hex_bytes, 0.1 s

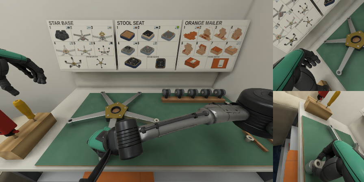R -126 377 155, -6 100 2, -86 -6 51, 4, tips 15 32 124, 16 58 125, 6 45 63, -10 43 56, -22 42 51. L -364 151 270, 0 100 -1, -20 -1 -98, 62, tips 15 -8 124, 21 -85 126, 4 -85 125, -12 -86 122, -27 -88 109. Base. Head 0 20. Camera 434, 0 54 84, 100 0 0

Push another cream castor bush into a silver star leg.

800800800800800800FFF7F37CD80D7F383380D8008008008008008008008008008008008008008008005BD800800800800800800800800800800800800800800800800800800800800
